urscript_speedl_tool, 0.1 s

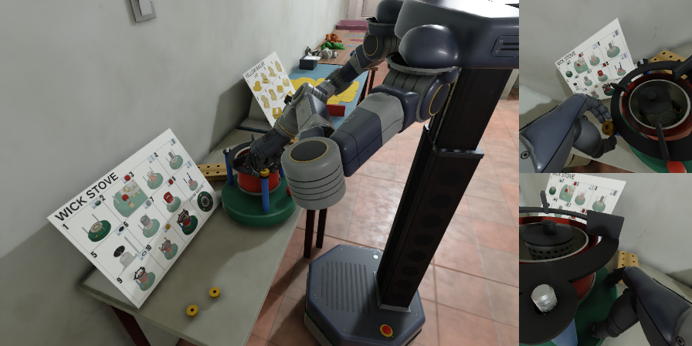R -20 630 882, -7 90 -44, -100 -6 4, 76, tips 18 1 124, 23 91 126, 7 91 125, -10 41 65, -22 39 58. L -6 490 677, 0 100 0, 99 0 12, 32, tips 15 -23 124, 24 -70 125, 6 -70 126, -10 -41 66, -22 -39 60. Base. Camera 700, -3 59 80, 100 4 0

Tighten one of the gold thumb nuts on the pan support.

speedl(in_tool([0.000, 0.000, 0.000, 0.00, 0.00, 0.00]), a=5) # right
rq_move(60) # right
set_thumb([0.000, 0.000, 0.000]) # right
set_index([0.000, 0.000, 0.000]) # right
set_middle([0.000, 0.000, 0.000]) # right
set_ring([0.000, 0.000, 0.000]) # right
set_little([0.000, 0.000, 0.000]) # right
speedl(in_tool([0.000, 0.000, 0.000, 0.00, 0.00, 0.16]), a=5) # left
rq_move(195) # left
set_thumb([0.000, 0.000, 0.000]) # left
set_index([0.000, 0.000, 0.000]) # left
set_middle([0.000, 0.011, 0.000]) # left
set_ring([0.000, 0.000, 0.000]) # left
set_little([0.000, 0.000, 0.000]) # left
set_base([0.000, 0.000, 0.00])
